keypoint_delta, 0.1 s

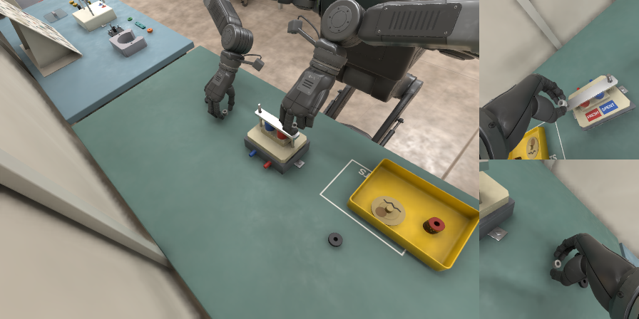R -124 590 589, 0 100 1, -73 0 -69, 27, tips 15 26 124, 23 68 125, 6 67 125, -10 40 66, -21 39 60. L 74 457 391, 0 100 0, 73 0 69, 9, tips 15 -34 124, 24 -59 125, 6 -57 125, -10 -42 56, -22 -42 51. Base. Camera 606, -11 83 55, 99 13 0

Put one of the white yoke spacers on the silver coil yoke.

R500500500497500497503500503t501501500i501500500r500501500l500501499 L500506500494500494507500507t501489497i499507498m500503498r500500500l501501500 B500500500
